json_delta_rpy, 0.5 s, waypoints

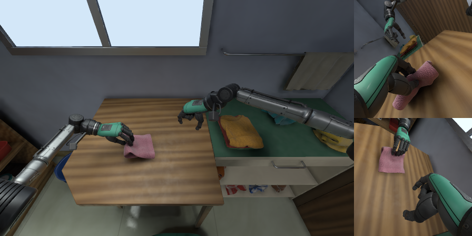R 518 -52 931, 3 6 -100, 41 91 7, 39, tips 14 10 124, 15 84 125, 7 43 74, -10 41 66, -22 39 60. L 492 225 832, 1 -48 -88, -3 88 -48, 4, tips 17 -41 123, 23 -61 127, 3 -59 126, -13 -53 122, -27 -53 109. Base. Head 0 41. Camera 109 0 1375, 71 0 -70, 0 -100 0

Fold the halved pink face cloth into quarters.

{"right": {"thumb": {"thumb_x": 0.1, "thumb_y": -0.3, "thumb_z": 0.0}, "index": {"index_x": 0.0, "index_y": 0.2, "index_z": 0.0}, "middle": {"middle_x": -0.9, "middle_y": 0.0, "middle_z": -0.4}, "ring": {"ring_x": 0.0, "ring_y": 0.1, "ring_z": 0.0}, "little": {"little_x": 1.0, "little_y": 0.2, "little_z": -0.2}}, "left": {"position": {"x": -3.7, "y": 28.4, "z": -14.3}, "rotation": {"roll": -3.2, "pitch": 0.0, "yaw": 0.0}, "grip": 0.00, "thumb": {"thumb_x": 3.0, "thumb_y": -30.9, "thumb_z": -16.7}, "index": {"index_x": -3.3, "index_y": 24.0, "index_z": -10.2}, "middle": {"middle_x": 1.5, "middle_y": 12.3, "middle_z": -5.7}, "ring": {"ring_x": 0.4, "ring_y": 1.9, "ring_z": -0.6}, "little": {"little_x": 0.1, "little_y": 0.0, "little_z": 0.0}}, "base": {"forward": 0.0, "left": -0.1, "turn_left": 0.0}}
